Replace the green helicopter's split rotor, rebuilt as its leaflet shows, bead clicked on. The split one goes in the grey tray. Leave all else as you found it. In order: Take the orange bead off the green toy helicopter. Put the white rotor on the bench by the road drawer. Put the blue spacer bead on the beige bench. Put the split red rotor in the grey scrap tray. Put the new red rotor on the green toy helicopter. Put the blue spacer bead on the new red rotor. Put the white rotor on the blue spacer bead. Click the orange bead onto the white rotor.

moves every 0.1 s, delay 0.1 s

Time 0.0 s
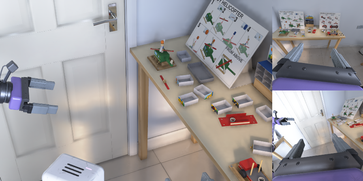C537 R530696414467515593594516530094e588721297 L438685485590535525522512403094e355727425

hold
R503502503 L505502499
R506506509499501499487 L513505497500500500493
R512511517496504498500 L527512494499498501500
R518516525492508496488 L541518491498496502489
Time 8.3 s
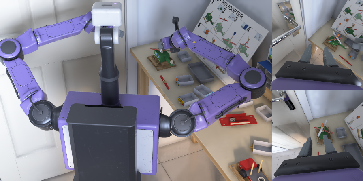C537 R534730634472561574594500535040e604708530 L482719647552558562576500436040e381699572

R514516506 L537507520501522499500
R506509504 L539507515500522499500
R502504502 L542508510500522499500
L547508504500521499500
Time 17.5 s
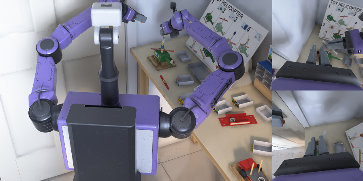C537 R534730665469568567591500542014e588703552 L510713667571554544553500415014e413706587

R521544536501484500500
R520551533501486500500
R518554530501490501500
R515553525
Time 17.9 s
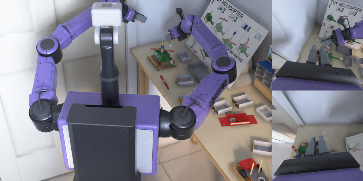C537 R541745677457568560582500558014e585713561 L510713668571554544553500415014e413706587

R513549521
R509537514
R505525508
R502513503
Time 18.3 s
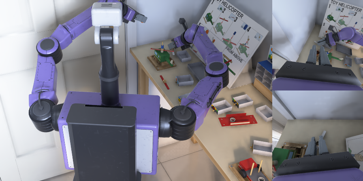C537 R546761684455567559580501560014e580724567 L510713668571554544553500415014e413706587

R501506501
hold
hold
R500500500500500499526
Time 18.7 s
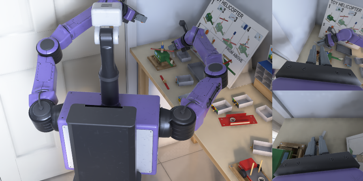C537 R546763684455567559580500560014e579726568 L510713667571554544553500415014e413706587

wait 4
R500500500
hold
hold
R499493500
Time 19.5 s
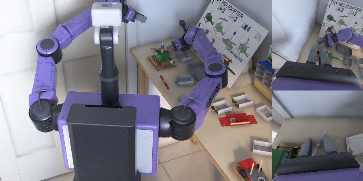C537 R546763684456567559580500560040e579726568 L510713668571554544553500415014e413706587

R498483500
R493468499501500501500
R487456497502500502500
R478450493503500502500
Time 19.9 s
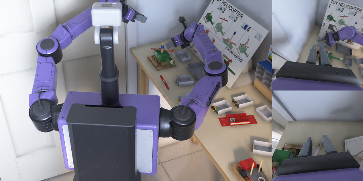C537 R545757684455566560580500560040e579723568 L510713668571554544553500415014e413706587

R471450489503500503500
R466455479504500503500
R466463470504500503500
R474476458504500503500
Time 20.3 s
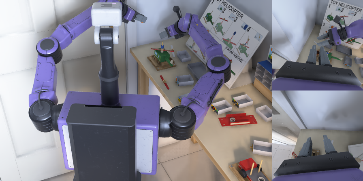C537 R534740680453562563580500560040e580716565 L510713668571554544553500415014e413706587

R484489451503499503500
R496506453502499503500
R503517461502499502500
R505522475
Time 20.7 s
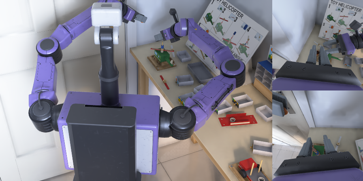C537 R529736664452558565580500560040e591712554 L510713667571554544553500415014e413706587

R503518487
R501512495
R500507499
hold
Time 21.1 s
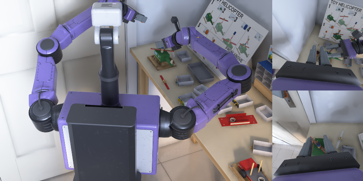C537 R530742659451557566580500560040e597715549 L510713668571554544553500415014e413706587

hold
hold
hold
R500500500500500500460
hold
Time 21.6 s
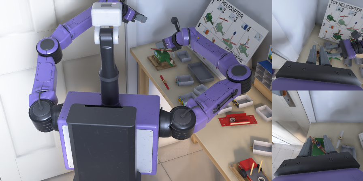C537 R530743659451557565580500560040e597715549 L510713668571554544553500415014e413706587

hold
hold
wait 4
R500495500
R500490499
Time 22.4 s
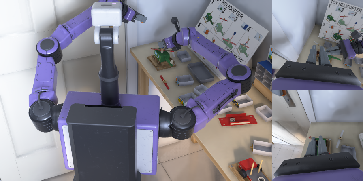C537 R530743659451557565580500560011e597715549 L510713668571554544553500415014e413706587

R499482499
R499476500
R499474500
R501475499
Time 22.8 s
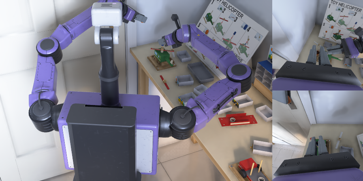C537 R530738659451557565580500560011e596714549 L510713668571554544553500415014e413706587

R505483494
R511492488
R520508478
R526522472
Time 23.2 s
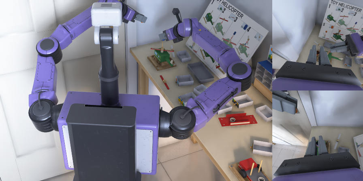C537 R532731657451557566580500560011e597712547 L510713668571554544553500415014e413706587

R529534468
R528542469
R525547471
R523549474
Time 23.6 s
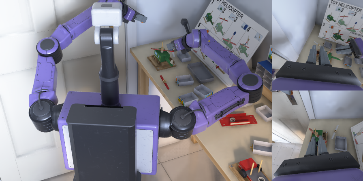C537 R541741647451557566580499560011e605718536 L510713667571554544553500415014e413706587

R519547478
R516543482
R510532488
R506521493
